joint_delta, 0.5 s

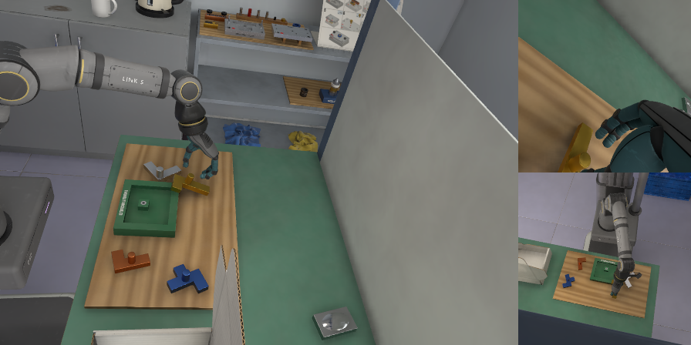R joints -16 26 -1 79 -16 63 40, 537 103 87, -32 2 -95, 89 -34 -30, 36, tips 12 15 105, 20 63 105, 6 63 105. Torso joints 424. Camera 471 -629 739, 22 73 -65, 97 -14 18

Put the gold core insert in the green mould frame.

R489494495564485447528482t500511500i500492500m500490500
